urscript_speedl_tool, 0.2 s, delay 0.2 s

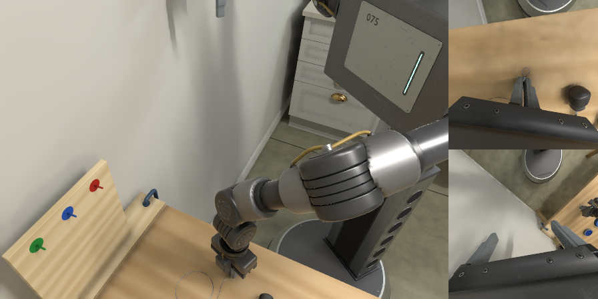R -35 368 887, 0 100 0, 44 0 -90, 110. L 25 857 412, 0 100 0, 69 0 -73, 5. Camera 869, 0 71 70, 100 0 0

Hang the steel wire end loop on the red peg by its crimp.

speedl(in_tool([0.000, 0.000, 0.000, 0.00, 0.00, 0.00]), a=5) # right
rq_move(0) # right
speedl(in_tool([-0.004, -0.004, -0.022, 0.02, 0.02, -0.02]), a=5) # left
rq_move(255) # left
